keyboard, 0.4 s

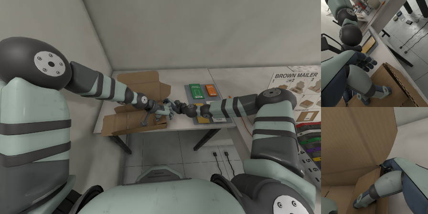R -8 531 385, -92 37 -8, -1 20 98, 81, tips 15 -8 103, 18 89 104, 3 90 105, -10 90 102. L 22 517 288, 7 100 3, -98 7 -16, 58, tips 13 -4 104, 18 -74 106, 3 -75 105, -10 -75 102. Base. Head -5 54. Camera 1337, 0 81 58, 100 0 0

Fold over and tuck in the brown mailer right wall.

L> d6 f42 i2 j4 x10 thumb 0 -1 0 index 0 6 0 middle 0 8 0 ring -1 8 0
